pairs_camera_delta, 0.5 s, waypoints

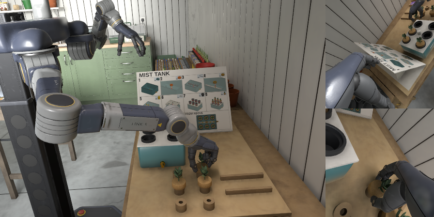R 129 191 871, 6 93 37, 82 -26 51, 37, tips 15 22 124, 24 74 125, 7 74 125, -10 40 63, -21 39 56. L -154 -256 1220, 6 93 36, -91 -9 40, 96, tips 15 12 123, 21 -106 124, 4 -106 125, -13 -107 122, -28 -104 102. Base. Camera 560, -6 -93 -37

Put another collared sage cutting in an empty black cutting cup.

R: position x=-2 y=-22 z=-9 grip=-15 thumb thumb_x=+1 thumb_y=+10 thumb_z=-2 index index_x=-1 index_y=-6 index_z=-1 middle middle_x=+0 middle_y=-5 middle_z=-1 ring ring_x=+0 ring_y=+0 ring_z=-5 little little_x=+0 little_y=+1 little_z=-4 | L: position x=+0 y=+0 z=+0 rotation rx=-0.1 ry=+0.0 rz=+0.1 | base forward=+0 left=+0 turn_left=+0.0
